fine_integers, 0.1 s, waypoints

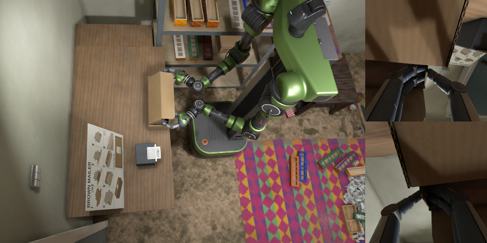R 541 -148 930, 100 -7 6, 7 100 6, 8, tips 0 -13 144, 12 12 146, -12 13 145. L 545 150 925, 100 7 5, -7 100 -6, 0, tips 0 7 144, 12 -7 146, -12 -7 146. Base. Camera 670 624 2367, -15 -30 -94, -99 9 13
54055,-14753,92974,968,15055,-75,832,0,-1287,14444,1152,1234,14575,-1151,1275,14549,54482,14961,92481,-961,15174,79,0,0,737,14433,1151,-720,14556,-1152,-659,14611,0,0,0

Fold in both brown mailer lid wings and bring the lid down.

51280,-14597,92735,910,15178,-50,5084,0,-3787,14544,1151,3434,14675,-1151,3575,14649,54472,14921,92428,-972,15213,137,0,0,-1118,13436,1152,603,13937,-1151,1031,13739,100,-11,-12
